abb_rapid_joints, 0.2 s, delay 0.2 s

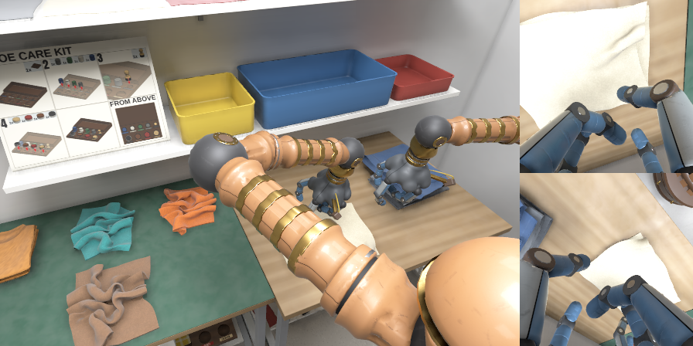R joints 48 82 -91 126 72 -92 -12, 589 -149 195, 18 0 -98, 1 100 0, 54, tips 0 -45 179, -21 0 142, 0 29 179, -72 0 179. L joints 27 96 -110 107 76 -73 19, 673 59 127, 21 9 -97, -42 91 -1, 50, tips 0 35 179, -21 0 142, 0 -35 179, -72 0 179. Torso joints 341. Base. Camera 25 507 920, 72 -27 -64, -35 -94 1
T_ROB_R: MoveAbsJ [48.2,81.8,-91.3,126.3,72.2,-91.5,-12.1], vmax, fine, tool0;
T_ROB_R: g_MoveTo 54.4;
T_ROB_R: Set_thumb [0.0,-44.8,178.7];
T_ROB_R: Set_index [-20.8,0.0,141.6];
T_ROB_R: Set_middle [0.2,29.2,178.9];
T_ROB_R: Set_ring [-71.9,0.0,178.9];
T_ROB_L: MoveAbsJ [26.7,95.7,-109.6,107.2,75.7,-73.1,18.8], vmax, fine, tool0;
T_ROB_L: g_MoveTo 49.7;
T_ROB_L: Set_thumb [0.0,34.6,178.8];
T_ROB_L: Set_index [-20.6,0.0,142.0];
T_ROB_L: Set_middle [-0.3,-34.7,178.8];
T_ROB_L: Set_ring [-72.0,0.1,178.7];
Set_torso [340.7];
Set_base [0.0,0.0,0.0];

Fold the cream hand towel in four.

T_ROB_R: Set_thumb [0.0,-44.8,179.0];
T_ROB_R: Set_index [-20.3,0.0,142.3];
T_ROB_R: Set_middle [0.1,28.7,178.5];
T_ROB_R: Set_ring [-71.8,0.0,178.6];
T_ROB_L: MoveAbsJ [27.1,95.1,-109.8,107.3,76.8,-76.0,32.2], vmax, fine, tool0;
T_ROB_L: Set_index [-20.6,0.0,142.1];
T_ROB_L: Set_middle [-0.3,-34.8,178.8];
T_ROB_L: Set_ring [-71.5,0.1,178.8];
